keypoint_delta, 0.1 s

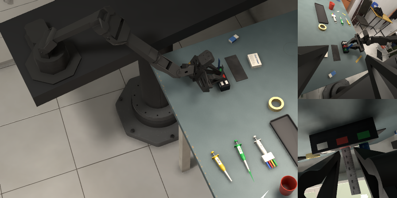R 192 1584 1098, 84 48 26, -29 0 96, 25. L 322 1341 1332, -25 49 -83, -95 -27 13, 66. Camera 1630, -4 85 53, 100 5 0

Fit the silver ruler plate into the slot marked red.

R498500500499503502499502502 L500500500500500500500501500
